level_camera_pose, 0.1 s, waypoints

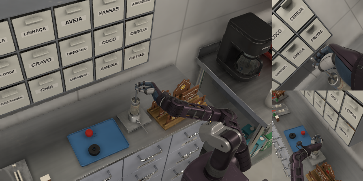R 74 1075 1016, -99 6 11, 11 0 99, 4, tips 12 30 104, 20 47 105, 5 47 105, -8 35 47, -18 35 43. Base. Camera 1322, 5 73 68, 100 -6 0
R518769504401506511511500599004t500500500i500500500m500500500r500500500l500500500 B500500500

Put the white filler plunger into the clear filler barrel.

R518774504401507510510500600000t501512496i499495498m499494497r500499501
